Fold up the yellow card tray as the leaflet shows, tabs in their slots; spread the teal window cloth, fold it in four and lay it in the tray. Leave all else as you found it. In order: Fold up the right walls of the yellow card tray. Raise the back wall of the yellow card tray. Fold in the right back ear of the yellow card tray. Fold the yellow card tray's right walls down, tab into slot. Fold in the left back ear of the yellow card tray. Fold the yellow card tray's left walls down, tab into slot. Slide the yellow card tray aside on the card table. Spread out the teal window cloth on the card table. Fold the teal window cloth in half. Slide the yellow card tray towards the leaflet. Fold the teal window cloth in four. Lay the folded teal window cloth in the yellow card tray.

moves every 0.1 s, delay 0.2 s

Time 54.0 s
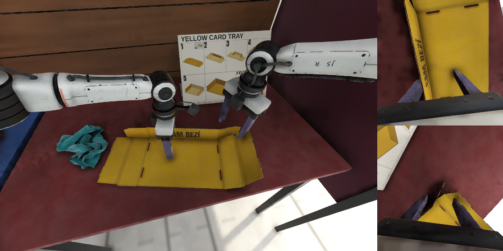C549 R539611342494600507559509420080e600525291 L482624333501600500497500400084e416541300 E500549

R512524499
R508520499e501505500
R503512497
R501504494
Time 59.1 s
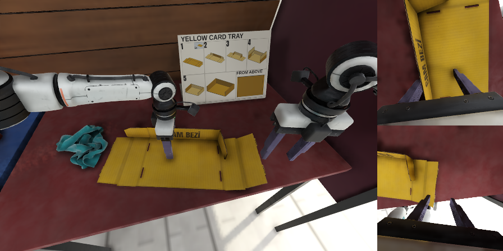C549 R565600307499600500600501495063e627525262 L482624332500600500497500400084e415541300 E500549

R498527501
R489519501
R483506501e491496515
R479494501
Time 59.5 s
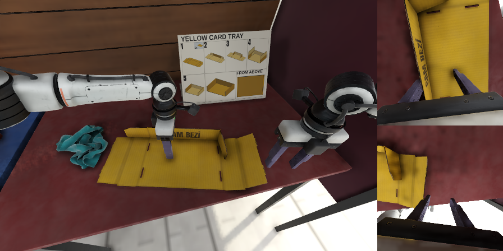C549 R567612307500600500600500496063e626529264 L482624332500600500497500400084e416541300 E500549

R478488502
R479486501
R479485502
R478486502
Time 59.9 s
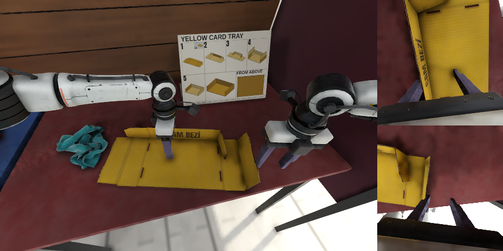C549 R559609307500600500600500496063e622525271 L482624332500600500497500400084e416541300 E500549

R477487502
R476488502
R474490502e481489517
R473493502
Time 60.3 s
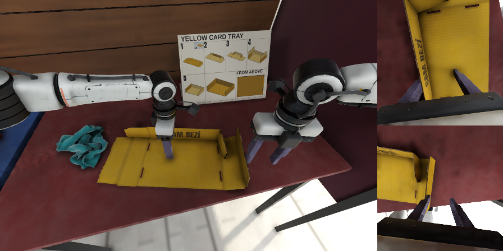C549 R549603307500600500600500496063e615521278 L482624332500600499497499400085e416541300 E500549

R473496502
R473498502
R473503501
R475507500
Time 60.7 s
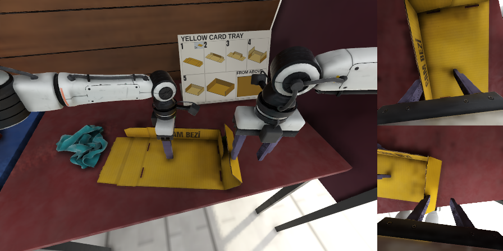C549 R537600308500600500600500496063e606518286 L482624332500600499497499400084e416541300 E500549

R484505499
hold
hold
R500501501
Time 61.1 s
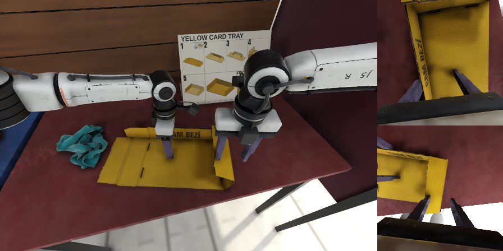C549 R529601308500600500600500496063e600518290 L482624332500600500497500400084e416541300 E500549

R499503500
R496510500
R492518499e491505507
R493523499e489508508
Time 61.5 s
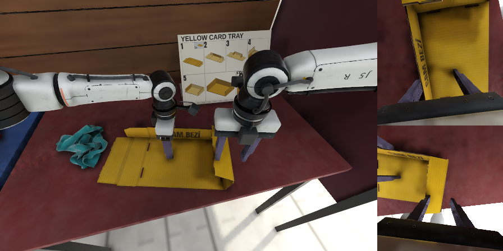C549 R528602308500600500600500496063e599519290 L482624332500600500497500400084e416541300 E500549

R496525499e494510506
R498527500
R500528500
R503531500
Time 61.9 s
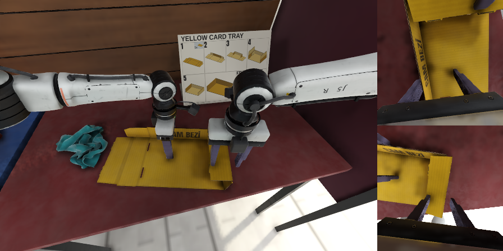C549 R526612307500600500600500496063e596523293 L482624332500600500497500400084e416541300 E500549

R503528500
R502516501
R501506501
hold
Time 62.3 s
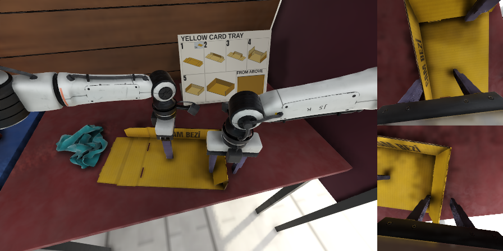C549 R526623307500600500600500496064e595529295 L482624332500600500497500400084e416541300 E500549

hold
R502500501500500499460
R502500501500500500460
R502500501500500500460
hold
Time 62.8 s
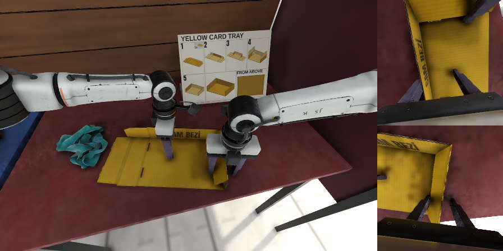C549 R526624307500600500600500496064e596529295 L482624332500600500497500400084e416541300 E500549

R503500501500500499464
R505500500 L494506502
L494488502
L494466502
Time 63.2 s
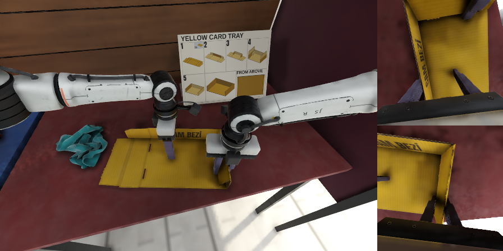C549 R526624307499600501600501496027e595529295 L483624332502600500498500400084e416541300 E500549

R500499500500500500492 L499450501
L500452501
L501472500
L500491500
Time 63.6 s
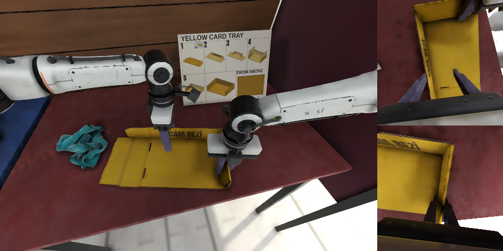C549 R527623307500600500600500496017e596529294 L482606332501600502498502400084e413532299 E500549

L500500500
R500500500500500500507
hold
hold
